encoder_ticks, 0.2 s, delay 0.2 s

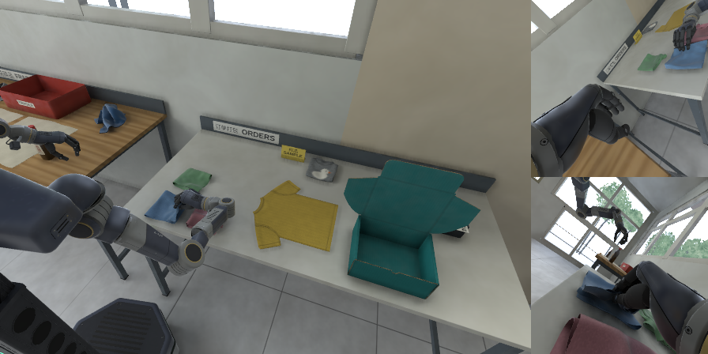R joints 77 48 -84 59 133 -92 -107, 426 -262 36, 13 72 -68, 12 67 73, 0, tips 13 39 126, 22 51 126, 4 51 126, -13 48 122, -28 50 109. L joints 69 71 -71 108 90 -64 -16, 479 187 211, 15 -18 -97, -65 72 -24, 28, tips 15 -25 124, 21 -68 125, 4 -68 126, -12 -69 122, -28 -70 109. Torso joints 547. Base. Camera -322 -711 923, 75 7 -66, 13 -99 4
2921,2597,1094,2718,3566,997,834,0,13,39,126,22,51,126,4,51,126,-13,48,122,-28,50,109,2839,2857,1239,3274,3076,1321,1866,28,15,-25,124,21,-68,125,4,-68,126,-12,-69,122,-28,-70,109,547,0,0,2048

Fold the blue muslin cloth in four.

2921,2597,1094,2718,3566,997,834,26,15,26,124,21,67,125,4,67,125,-13,67,122,-28,67,109,2839,2857,1239,3274,3076,1321,1866,28,15,-25,124,21,-68,125,4,-68,125,-13,-69,122,-28,-70,109,547,0,0,2048
